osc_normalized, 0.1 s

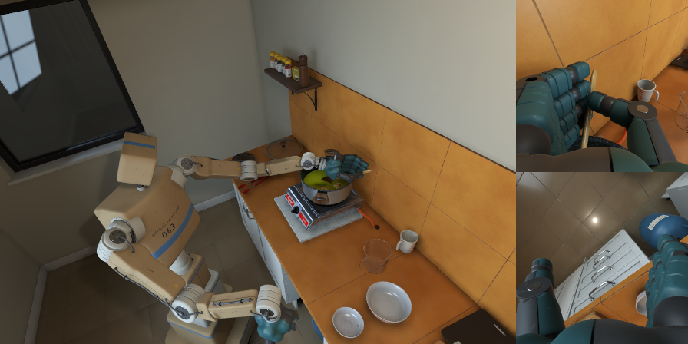R 662 -241 162, 0 0 -100, 0 100 0, 156, tips 0 -96 181, 43 93 184, 14 93 184, -14 93 184, -43 93 184. L 847 559 305, 97 9 -24, 6 -99 -13, 0, tips 0 -10 166, 43 -29 184, 14 -29 184, -14 -29 184, -43 -29 184. Camera 905 -618 1289, -37 69 -62, 92 36 -14

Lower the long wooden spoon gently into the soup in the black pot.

[0.000, 0.000, 0.000, 0.000, 0.000, 0.000, -1.00, 0.000, 0.000, 0.000, 0.000, 0.000, 0.000, 0.000, 0.000, 0.000, 0.000, 0.000, 0.000, 0.000, 0.000, 0.000, 0.000, 0.000, 0.000, 0.000, 0.000, 0.000, 1.00, 0.000, 0.000, 0.000, 0.000, 0.012, -0.006, 0.000, 0.012, -0.006, 0.000, 0.018, -0.006, 0.000, 0.012, -0.006]
